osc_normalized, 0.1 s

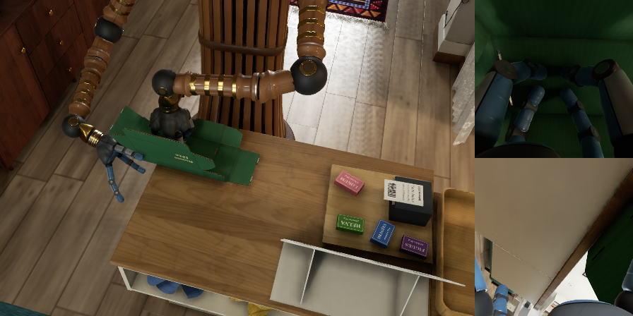R 603 -216 788, 19 92 -34, 42 24 87, 195, tips 0 -137 159, 137 -1 162, 0 138 161, -138 0 162. L 552 -118 870, 1 -1 -100, -65 76 -1, 35, tips 0 27 178, 28 1 178, 8 -27 178, -27 1 178. Base. Camera 1537 283 2119, -61 -11 -78, -19 98 1

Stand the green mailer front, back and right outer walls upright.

[-0.019, -0.010, -0.028, 0.005, 0.061, -0.029, -1.00, 0.000, 0.000, 0.000, 0.000, 0.000, 0.000, 0.000, 0.000, 0.000, 0.000, 0.000, 0.000, -0.002, 0.000, -0.009, 0.000, 0.000, 0.000, 0.56, 0.000, 0.000, 0.000, 0.000, 0.000, 0.000, -0.007, 0.000, 0.000, -0.004, -0.007, 0.001, 0.000, 0.000, 0.000]
